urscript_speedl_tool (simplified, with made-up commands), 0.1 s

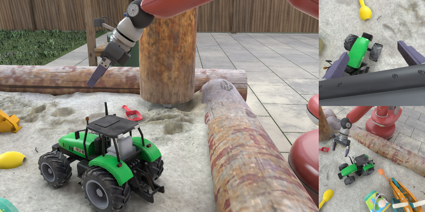R -186 230 840, -60 80 2, 3 0 100, 110. Camera 514, 0 36 93, 100 0 0

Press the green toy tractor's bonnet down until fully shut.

speedl(in_tool([-0.004, -0.003, -0.016, 0.00, 0.00, 0.00]), a=5)
rq_move(0)
